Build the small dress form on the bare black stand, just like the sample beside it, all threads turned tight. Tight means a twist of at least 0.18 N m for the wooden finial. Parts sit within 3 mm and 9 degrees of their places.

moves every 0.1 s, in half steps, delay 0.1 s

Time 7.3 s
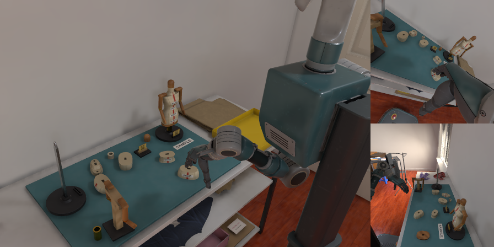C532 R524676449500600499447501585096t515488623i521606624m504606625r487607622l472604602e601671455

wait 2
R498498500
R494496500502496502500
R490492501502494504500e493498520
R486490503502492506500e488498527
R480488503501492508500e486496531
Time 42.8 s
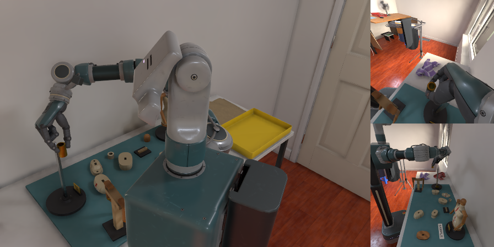C532 R417645445535587466432498427010t515529624i515562625m507545562r490542556l478542551e495600483

R469488540502512500500
R485510519502508500500
R496514506
hold
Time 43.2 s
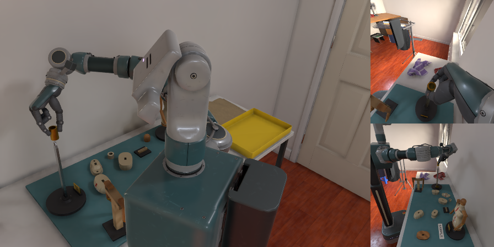C532 R409641455532587463425499434010t515529624i515562625m507545562r490542556l478542550e491601482

hold
hold
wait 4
R502498494
hold
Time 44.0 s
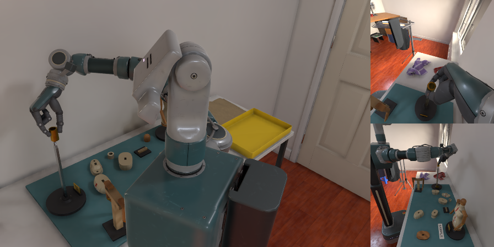C532 R409642455531587463425499434010t515529624i515562625m507545562r490542556l478542550e491602482

hold
hold
R500502496502500502500
R498506494
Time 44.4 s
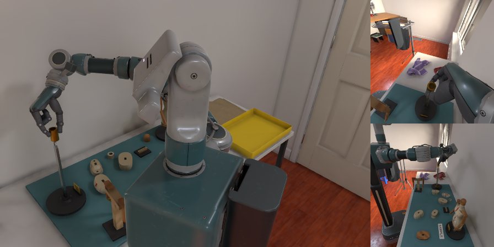C532 R409642455531588463425499434010t515529624i515562625m507545562r490542556l478542550e491602482

R498508494502500502500
R500508494
R502506496
R502506496
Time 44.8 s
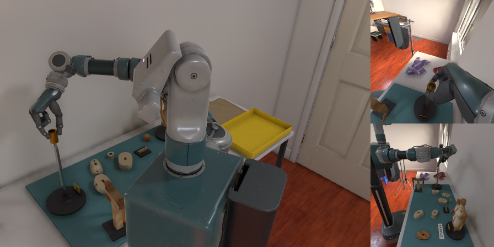C532 R409644454530588464425498434010t515529624i515562625m507545562r490542556l478542550e491603482

R500508498
R500510498
hold
R502500496
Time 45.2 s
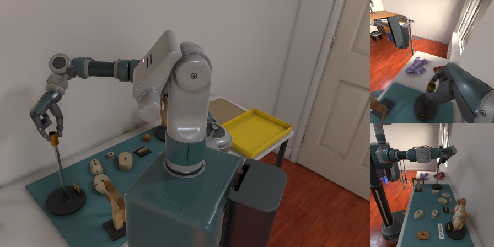C532 R409646455530588464425498434010t515529624i515562625m507545562r490542556l478542550e491603482

hold
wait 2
R502506496
R502514494502500500500
R502524496
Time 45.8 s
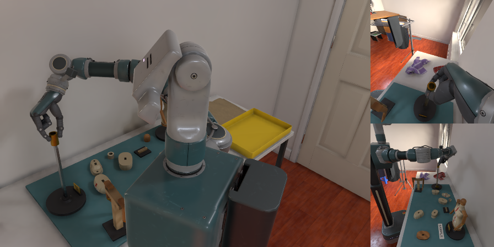C532 R409647454530588464425498434010t515529624i515562625m507545562r490542556l478542550e491604482

R500532496
R500552498e492520499
R500572496e492528499
R502590496e492538499
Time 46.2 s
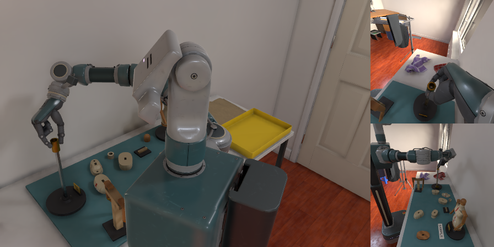C532 R409656454530588464425499434010t515529624i515562625m507545562r490542556l478542550e491608483

R502600496e490542497
R502602498
R500602498
R502600496
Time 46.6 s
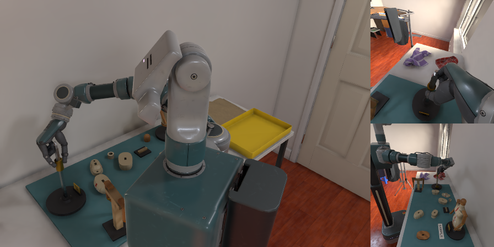C532 R409677454530588464425499434010t515529624i515562625m507545562r490542556l478542550e489618482

R502598496e483548487
R502588496e483548485
R500572496e487552485
R500552496
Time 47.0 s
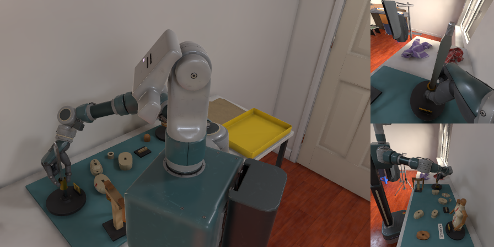C532 R409695454530588464425499434010t515529624i515562625m507545562r490542556l478542550e486625480

R502532498t502515496r499501500
R502514498
hold
hold
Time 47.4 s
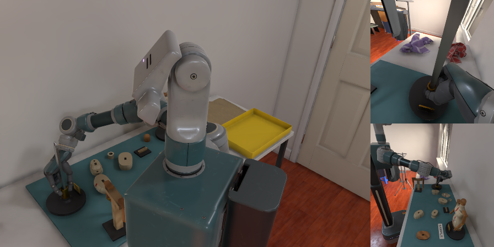C532 R409703454530588464425499434010t515529624i515562625m507545562r490543556l478542550e485631478

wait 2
Rt501508498i501493498
Rt499500500i500499500
Rt500499500i500501500
Rt500498500i500502500
Rt500498500i500502500
Rt500498500i500503500
Rt500493500i500509500m500499504r500498503l500498503
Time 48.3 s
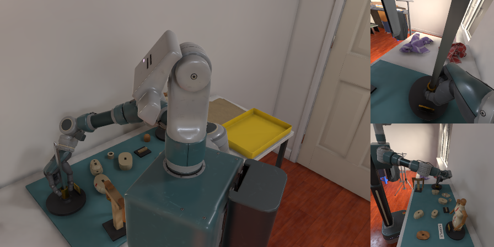C532 R409703454530589465425499434014t515526625i515565626m507545562r489543556l478542550e485631478

Rt500495500i500508500r501497504l500499503
Rm500500507r500498507l501498506
Rm500500506r500499505l501499503
Rm500500506r500500504l501498503
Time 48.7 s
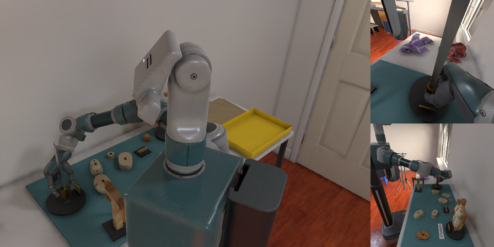C532 R409703454530589465425499434023t515521625i515572626m507544567r490540560l478540554e485631478

Rm499499505l501499503
R500488496r500500502
R502470496r500500502
R502454498m500500501l500500501
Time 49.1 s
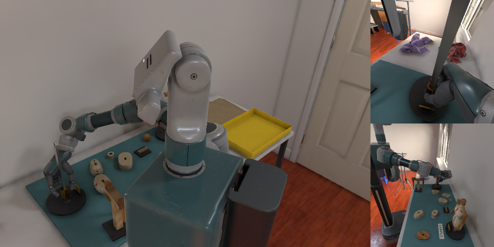C532 R409703454530589465425499434023t515521625i515573626m506543574r490540564l479539558e485631478

R502450498
R502462498
R500480498
hold
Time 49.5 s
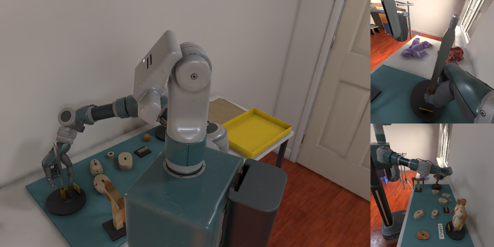C532 R409694454530589465425499434023t515520625i515573626m506543574r490540566l479539559e488627480

hold
hold
R506484506500512500500t500495500i500505500
R510468525500528500500t500490500i500510500e545476521
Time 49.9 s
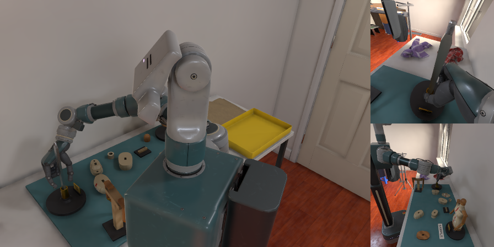C532 R409693454530589464424499434023t515520625i515573626m506543574r490540566l479539559e489626481

R518456563500548502500t500485500i500515500e574468531
R526456594500564500500e592466532
R535462610500572500500
R545470611500572500500
